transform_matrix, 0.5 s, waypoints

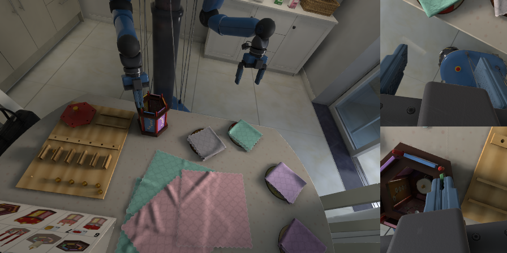R 440 -158 181, 41 10 -91, 24 -97 0, 4. L 365 340 243, 26 0 -97, 0 -100 0, 94. Base. Camera 965 -120 768, -55 22 -81, 16 98 15
right matrix: 0.881 0.240 0.408 0.440 0.218 -0.971 0.100 -0.158 0.420 0.001 -0.907 0.181; gripper: 0.004
left matrix: 0.966 -0.003 0.260 0.365 -0.004 -1.000 0.002 0.340 0.260 -0.003 -0.966 0.243; gripper: 0.094
base: 0.000 0.000 0.000

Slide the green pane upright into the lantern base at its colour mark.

right matrix: 0.879 0.239 0.412 0.440 0.218 -0.971 0.098 -0.157 0.424 0.004 -0.906 0.169; gripper: 0.016
